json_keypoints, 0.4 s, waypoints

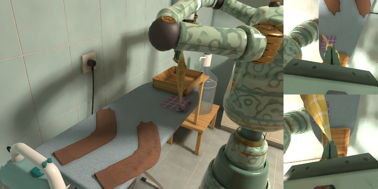R 402 -34 1164, 12 0 -99, 98 15 12, 2. L 350 164 1162, 12 -2 -99, 98 -14 12, 2. Base. Camera 18 1008 1416, 46 -77 -44, -85 -52 3
{"right": {"points": [387.2, -33.9, 1283.6, 391.1, -36.1, 1163.1, 412.8, -32.8, 1165.8]}, "left": {"points": [335.6, 166.7, 1281.5, 360.7, 162.2, 1163.7, 338.8, 165.3, 1161.0]}, "base": [0.0, 0.0, 0.000]}

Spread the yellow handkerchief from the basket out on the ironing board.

{"right": {"points": [349.7, 13.0, 1294.8, 354.0, 12.3, 1174.2, 378.9, 11.9, 1177.7]}, "left": {"points": [348.5, 227.4, 1291.8, 376.3, 219.5, 1174.6, 353.9, 230.3, 1171.3]}, "base": [0.1, 0.2, 0.000]}
